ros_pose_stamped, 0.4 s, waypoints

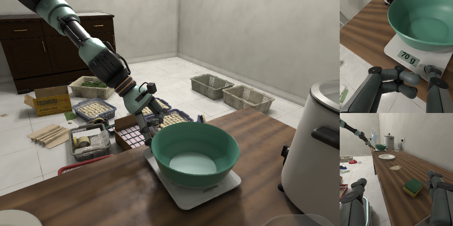R 377 -353 152, 42 89 -19, 91 -41 12, 126, tips 0 -75 146, 12 74 147, -12 74 147. L 398 679 51, 49 48 -73, 48 -85 -23, 35, tips 0 73 146, 12 22 97, -12 22 97. Camera 856 384 402, -72 49 -48, 55 83 2
right_pose: {position: {x: 0.3774, y: -0.3526, z: 0.1522}, orientation: {x: -0.626, y: -0.452, z: -0.557, w: 0.305}}
right_gripper: {position: 0.1261}
right_thumb: {thumb_x: 0.0000, thumb_y: -0.0749, thumb_z: 0.1456}
right_index: {index_x: 0.0115, index_y: 0.0736, index_z: 0.1467}
right_middle: {middle_x: -0.0115, middle_y: 0.0736, middle_z: 0.1467}
left_pose: {position: {x: 0.3984, y: 0.6788, z: 0.0511}, orientation: {x: -0.909, y: -0.195, z: -0.312, w: 0.195}}
left_gripper: {position: 0.0347}
left_thumb: {thumb_x: 0.0000, thumb_y: 0.0734, thumb_z: 0.1461}
left_index: {index_x: 0.0115, index_y: 0.0217, index_z: 0.0973}
left_middle: {middle_x: -0.0115, middle_y: 0.0217, middle_z: 0.0972}

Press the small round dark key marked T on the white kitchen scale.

right_pose: {position: {x: 0.3792, y: -0.3508, z: 0.1525}, orientation: {x: -0.627, y: -0.452, z: -0.557, w: 0.304}}
left_pose: {position: {x: 0.3844, y: 0.6671, z: 0.0872}, orientation: {x: -0.910, y: -0.191, z: -0.305, w: 0.205}}
left_gripper: {position: 0.0364}
left_thumb: {thumb_x: 0.0000, thumb_y: 0.0752, thumb_z: 0.1454}
left_index: {index_x: 0.0115, index_y: 0.0216, index_z: 0.0977}
left_middle: {middle_x: -0.0115, middle_y: 0.0216, middle_z: 0.0977}
